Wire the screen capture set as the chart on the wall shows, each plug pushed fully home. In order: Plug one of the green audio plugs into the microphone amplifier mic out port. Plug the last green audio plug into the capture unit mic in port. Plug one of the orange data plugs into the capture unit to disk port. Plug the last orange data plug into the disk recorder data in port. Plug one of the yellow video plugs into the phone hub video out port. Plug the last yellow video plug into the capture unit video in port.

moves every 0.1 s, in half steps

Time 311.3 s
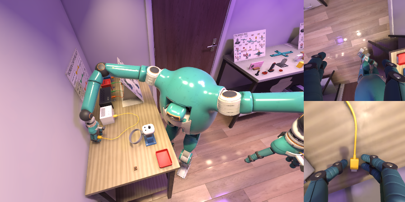C545 R396707377500600500486500401030t500476646i512523647m488523646e417611437 L606637302499600500400499507126t500575645i512426647m488426647e664604342

Ri500495500
Rt500506500i500495500m500495500
Ri500495500m500495500
Rt500506500i500495500m500495500
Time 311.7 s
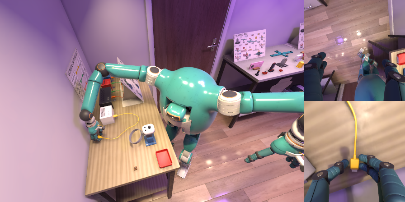C545 R396707377500600501486501401021t500479646i512517647m488517647e417611437 L606637302500600500400500507126t500575645i512426647m488426647e664604342

Rt500506499i500495500m500495500
Rt500507499i500495500m500495500
Rt500502499i500495500m500495500
Rt500505498i500497499m500498499
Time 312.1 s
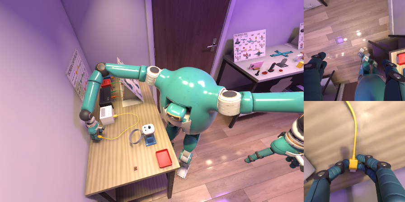C545 R396707377500600501486500401016t500480646i512513647m488513647e417611437 L606637302500600500400500507126t500575645i512426647m488426647e664604342

Rt500511496i500494497m500494497
Rt500518493i500491495m500491495
Rt500518493i500490495m500489495
Ri500492497
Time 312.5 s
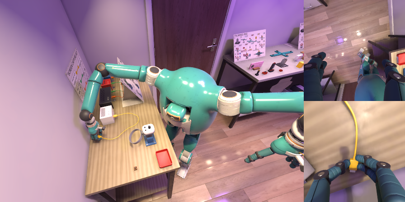C545 R396707377500600500486500401012t500483645i512510645m488513646e417611437 L606637302499600500400500507126t500575645i512426647m488426647e664604342

Ri500491497
R500498500
R500490500i500491496
R499476498t500513495i500493497m500490496
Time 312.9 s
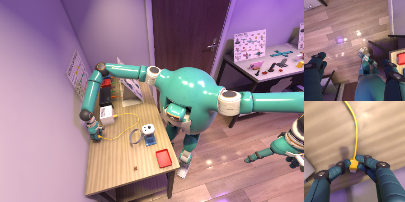C545 R396706377500600500486500401011t500483645i512510646m488513646e417610438 L606637302500600500400500506126t500575645i512426647m488426647e664604342

R499464498t500510496i500494497m500492497
R500454500
R501446502
R509434511i500494498
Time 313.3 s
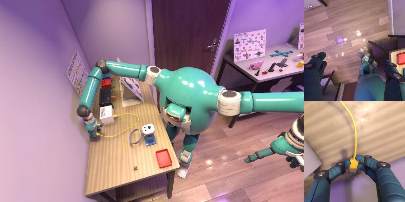C545 R396698376500600500486499401012t500483645i512511645m488514646e418607441 L606637302499600500400499506126t500575645i512426647m488426647e664604342

R520428522e511470540
R531438532e513470546
R534456537503498500500
R529472533
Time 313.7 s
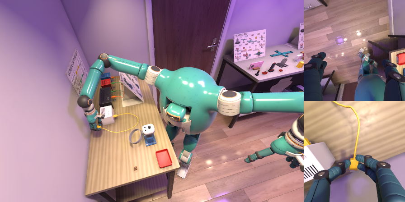C545 R401685382500600499486499401012t500483645i512511646m488514646e420601451 L606637302499600500400499506126t500575645i512426647m488426647e664604342

R520480522
R512490511
hold
hold
